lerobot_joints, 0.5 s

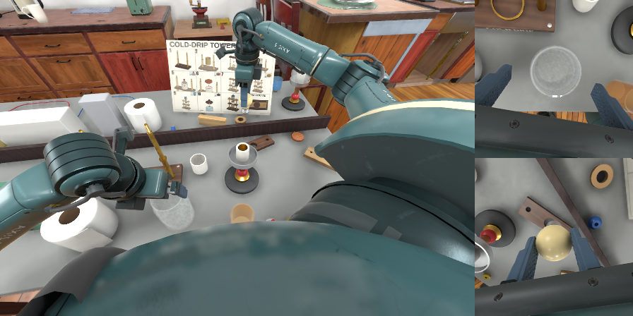R joints 71 59 -58 84 -102 104 -19, 499 -402 208, 0 -1 -100, 64 -77 1, 44. L joints 67 17 -73 122 -122 99 55, 361 -25 176, 26 -20 -94, -63 -77 -1, 110. Torso joints 497. Base. Head -38 50. Camera 90 -47 540, 51 -39 -77, -61 -79 0
{"right_j1.pos": 71.4, "right_j2.pos": 58.7, "right_j3.pos": -58.2, "right_j4.pos": 83.7, "right_j5.pos": -102.1, "right_j6.pos": 104.5, "right_j7.pos": -18.9, "right_grip.pos": 40, "left_j1.pos": 66.7, "left_j2.pos": 17.2, "left_j3.pos": -73.2, "left_j4.pos": 121.5, "left_j5.pos": -121.9, "left_j6.pos": 99.0, "left_j7.pos": 55.1, "left_grip.pos": 100, "t1.pos": 496.6, "forward.pos": 0.0, "left.pos": 0.0, "turn_left.pos": 0.0, "pan.pos": -37.9, "tilt.pos": 50.1}

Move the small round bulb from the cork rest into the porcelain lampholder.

{"right_j1.pos": 71.1, "right_j2.pos": 63.2, "right_j3.pos": -56.8, "right_j4.pos": 97.6, "right_j5.pos": -96.6, "right_j6.pos": 107.2, "right_j7.pos": -30.4, "right_grip.pos": 37, "left_j1.pos": 66.7, "left_j2.pos": 17.1, "left_j3.pos": -73.2, "left_j4.pos": 121.5, "left_j5.pos": -121.9, "left_j6.pos": 99.0, "left_j7.pos": 55.1, "left_grip.pos": 100, "t1.pos": 496.6, "forward.pos": 0.0, "left.pos": -0.1, "turn_left.pos": 0.0, "pan.pos": -37.8, "tilt.pos": 50.0}
